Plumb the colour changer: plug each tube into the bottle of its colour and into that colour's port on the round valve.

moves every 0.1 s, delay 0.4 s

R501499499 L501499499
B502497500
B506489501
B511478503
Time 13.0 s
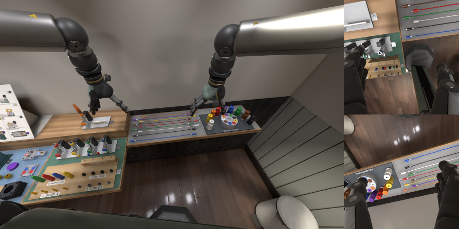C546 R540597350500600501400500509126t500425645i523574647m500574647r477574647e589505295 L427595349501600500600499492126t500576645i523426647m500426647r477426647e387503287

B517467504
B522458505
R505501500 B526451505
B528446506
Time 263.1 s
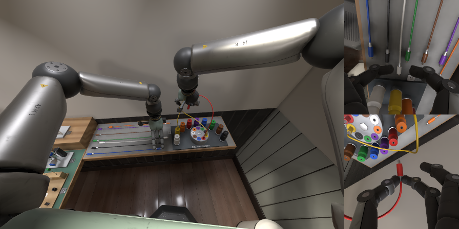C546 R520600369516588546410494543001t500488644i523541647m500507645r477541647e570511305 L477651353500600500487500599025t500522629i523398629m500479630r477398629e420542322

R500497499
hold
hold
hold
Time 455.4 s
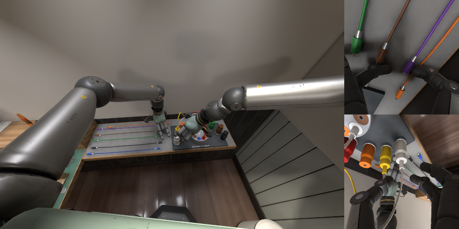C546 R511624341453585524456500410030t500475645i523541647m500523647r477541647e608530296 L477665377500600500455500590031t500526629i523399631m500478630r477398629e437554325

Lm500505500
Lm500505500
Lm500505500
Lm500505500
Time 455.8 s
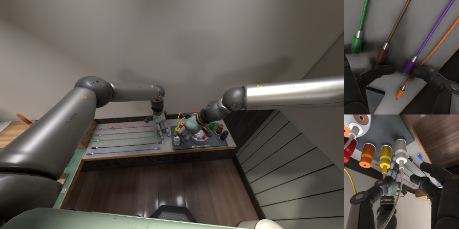C546 R511624341453585524456500410030t500475645i523541647m500523647r477541647e608530296 L477665376500600500456500590026t500527629i523400631m500483630r477398629e437554325

Lm500505500
Lm500505500
Lm500505500
Lm500505500
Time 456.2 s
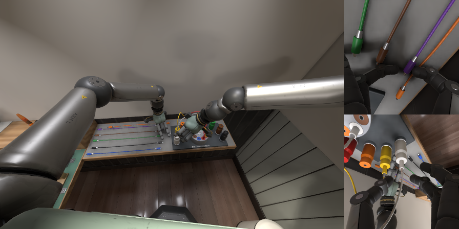C546 R511624341453585524456500410030t500475645i523541647m500523647r477541647e608530296 L477666376500600500456500590020t500527628i523400631m500489630r477398629e437554325

Lm500505500
Lt500494500i500498498m500502499
Lt500489498i500500499m500507495r500502502
Lt500484495i500502502m500514489r500505504
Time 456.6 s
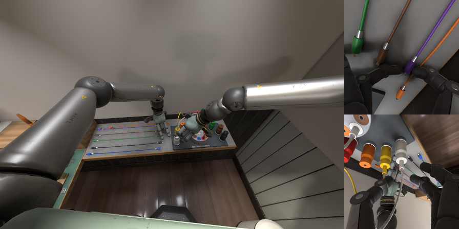C546 R511624341453585524456500410030t500475645i523541647m500523647r477541647e608530296 L477666376500600500456500590014t500527628i523400631m500495630r477398629e437554325

Lt500482493i500505504m500518486r500508506
Li500506505m500519486r500507505
Lt500485493i500507505r500506505
Lt500485492i500507505m500521484r500507505
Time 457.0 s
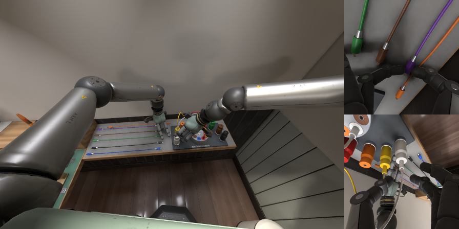C546 R511624341453585524456500410030t500475645i523541647m500523647r477541647e608530296 L477665377500600500456500590008t500524629i523401632m500498630r477398630e437554325

Lt500484492
Li500507505m500522483r500507505
hold
hold
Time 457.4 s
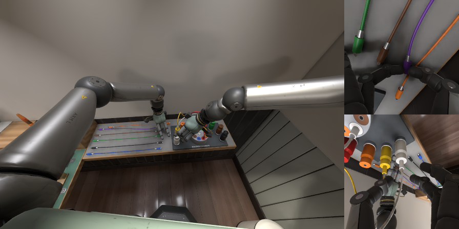C546 R511624341453585524456500410030t500475645i523541647m500523647r477541647e608530296 L478665376500600499456501590004t500520629i523404635m500498631r477404635e437554325

hold
hold
hold
hold
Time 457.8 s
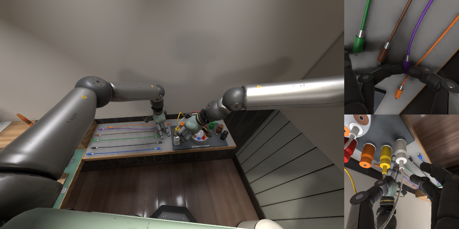C546 R511624342453585524456500410030t500475645i523541647m500523647r477541647e608530296 L478665376500600499456501590004t500519629i523406637m500497632r477406636e437554326

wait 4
R501493498 L499497500t500482490m500525479r500506504
R504485497 L499493500t500480488m500528475
R506479496e506487491 L499486500t500479487m500529473
R508476495 L500478498i500503502r500504502
R511475493 L500467498501501496500r500503502
R513476491 L499459498501502491500r500503502
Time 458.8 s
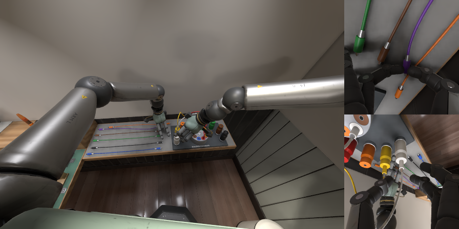C546 R511623341453585524456500410030t500475645i523541647m500523647r477541647e608530296 L478665376500600499456501590004t500519629i523408638m500497632r477408638e437553325

R514476491 L498449498502504485500r500503502
R515477491 L498441497502505481500r500501500
R512479493 L498436497503505478500
R508483495e505492490 L499436496503505478500r500500499e451483479
